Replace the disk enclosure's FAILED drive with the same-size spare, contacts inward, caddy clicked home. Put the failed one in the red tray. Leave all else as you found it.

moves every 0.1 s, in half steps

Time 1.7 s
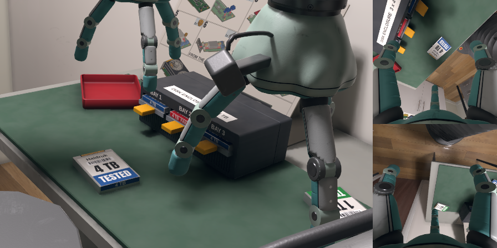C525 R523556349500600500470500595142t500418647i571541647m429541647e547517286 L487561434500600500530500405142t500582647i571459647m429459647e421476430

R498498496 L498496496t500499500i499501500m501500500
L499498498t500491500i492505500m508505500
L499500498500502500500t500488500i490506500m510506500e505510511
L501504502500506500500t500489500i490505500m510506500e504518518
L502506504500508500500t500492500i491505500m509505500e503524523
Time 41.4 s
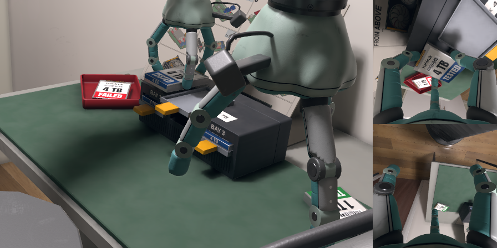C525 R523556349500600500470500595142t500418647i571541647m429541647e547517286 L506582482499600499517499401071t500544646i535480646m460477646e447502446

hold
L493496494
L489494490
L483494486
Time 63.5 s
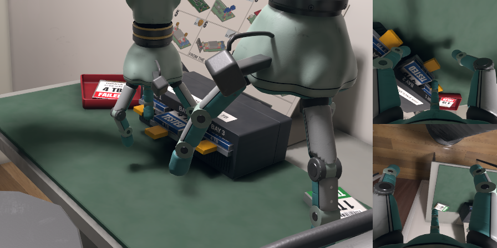C525 R523556349500600500470500595142t500418647i571541647m429541647e547517286 L494594446506600504423507437098t500547647i554469647m446469647e426507451

L484498488504498498500i497502500m503502500
Li495503500m505503500
L494498496i494503500m506503500
L497498497i495503500m505503500
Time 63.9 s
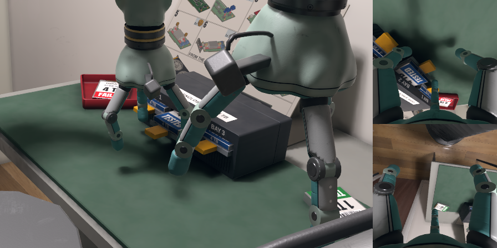C525 R523556349500600500470500595142t500418647i571541647m429541647e547517286 L492594444507600506423509436099t500554646i551470647m449470647e424507451

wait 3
L498496496
hold
Lt500499500i497502500m503502500
L497496497t500492500i490506500m510506500
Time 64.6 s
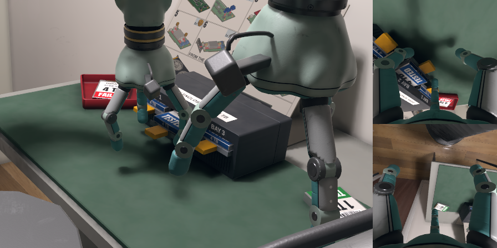C525 R523556349500600500470500595142t500418647i571541647m429541647e547517286 L492595444507600506423509436092t500554646i547473647m453473647e424507451

Lt500491500i490506500
Lt500489500i490506500m510506500
Lt500489500i490506500m511506500
Lt500488500i489506500m511506500
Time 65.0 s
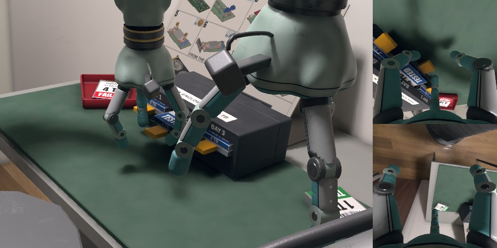C525 R523556349500600500470500595142t500418647i571541647m429541647e547517286 L492594444507600506423509436069t500543647i536479647m463479647e424507451

Lt500488500i489506500m511506500
Lt500490500i495503500m505503500
Lt500495500i495503500m505503500
L502496499i496502499m504502499
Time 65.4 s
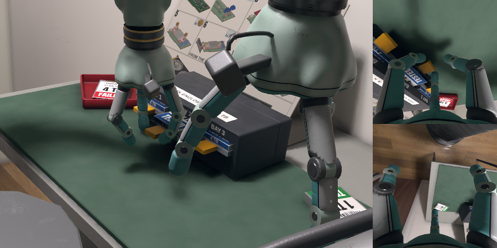C525 R523556349500600500470500595142t500418647i571541647m429541647e547517286 L492594444507600506423509436042t500529647i526485647m474485647e424507451

L505496502t500495498i491505497m509505497
L508496503t500499500i499500500m501500500
L508496503
L507496501i503498501m496498501
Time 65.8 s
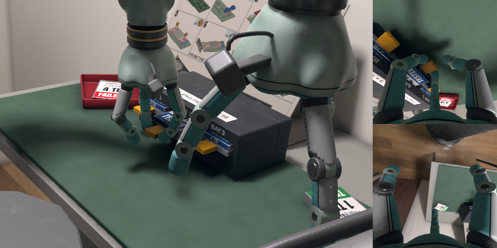C525 R523556349500600500470500595142t500418647i571541647m429541647e547517286 L493594445507600506423509436034t500526646i521488646m479488646e425507451

Lm498499500
hold
hold
L497498499t500496500i497502500m504502500
Lt500495500i496502500
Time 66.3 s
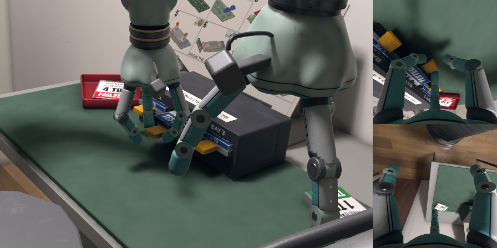C525 R523556349500600500470500595142t500418647i571541647m429541647e547517286 L494594445507600506423509436039t500527647i524486647m476486646e426506450

Lt500495500i496502500m504502500
L497498497t500495500i496502500m504503500
Lt500495500i496503500m500501500
Lt500495500i500500499m500500499
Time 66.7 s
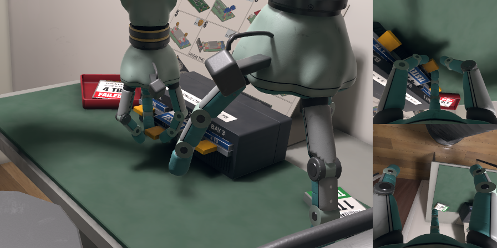C525 R523556349500600500470500595142t500418647i571541647m429541647e547517286 L494595445507600506423509436028t500520647i520489647m479488647e426507451

Lt500495500i500500499m500499499
Lt500495500
Lt500495500
L500496500t500495500m500500501
